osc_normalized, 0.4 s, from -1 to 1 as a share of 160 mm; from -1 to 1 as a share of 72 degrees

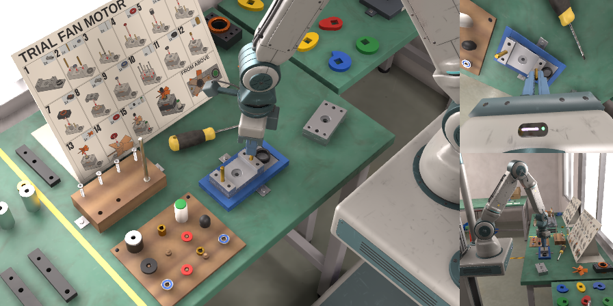R 401 190 80, 2 2 -100, 60 -80 0, 7. Base. Camera -168 802 1117, 45 -43 -78, -69 -72 0

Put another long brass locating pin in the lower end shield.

[0.002, -0.001, 0.008, 0.000, 0.000, 0.000, 0.99, 0.000, 0.000, 0.000]
